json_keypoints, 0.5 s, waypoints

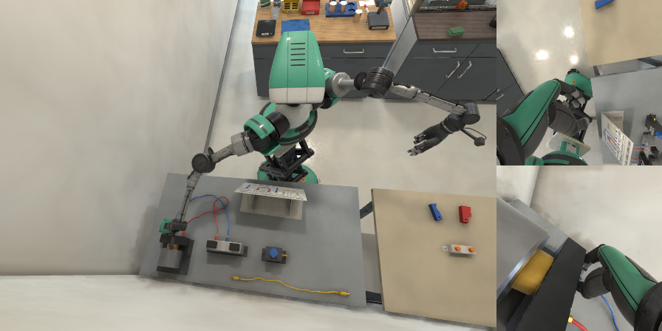R -38 -858 56, -5 -5 -100, -73 -68 7, 9, tips 14 32 124, 24 56 126, 9 57 125, -10 43 56, -22 42 51. L 506 231 408, -30 -82 -49, -8 -49 87, 29, tips 15 -25 125, 24 -69 126, 7 -69 126, -10 -40 66, -21 -39 59. Base. Camera 500 -535 1355, -39 18 -90, 62 77 -11
{"right": {"points": [-31.2, -852.7, 176.0, -27.1, -848.4, 55.2, -48.5, -868.5, 57.4], "thumb": [13.9, 32.3, 124.3], "index": [23.8, 56.4, 125.7], "middle": [8.7, 57.0, 125.5], "ring": [-10.1, 43.2, 55.9], "little": [-21.8, 41.6, 51.2]}, "left": {"points": [541.4, 329.8, 466.7, 503.5, 219.3, 429.6, 507.6, 243.2, 386.8], "thumb": [15.0, -24.9, 124.6], "index": [24.2, -68.9, 125.6], "middle": [6.8, -69.2, 125.7], "ring": [-9.8, -40.1, 65.7], "little": [-21.5, -38.7, 59.4]}, "base": [0.0, 0.0, 0.000]}

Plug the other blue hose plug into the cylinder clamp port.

{"right": {"points": [-35.6, -848.4, 175.6, -25.2, -844.0, 54.7, -52.3, -870.3, 57.3], "thumb": [13.6, 26.5, 124.1], "index": [23.7, 62.7, 125.5], "middle": [10.2, 63.0, 125.4], "ring": [-10.2, 42.8, 56.3], "little": [-21.3, 41.5, 51.2]}, "left": {"points": [542.3, 328.8, 466.5, 504.4, 218.4, 429.4, 508.5, 242.3, 386.7], "thumb": [15.0, -24.6, 124.7], "index": [24.2, -68.8, 125.6], "ring": [-9.8, -40.0, 65.3], "little": [-21.3, -38.7, 59.4]}, "base": [0.1, 0.0, 0.000]}
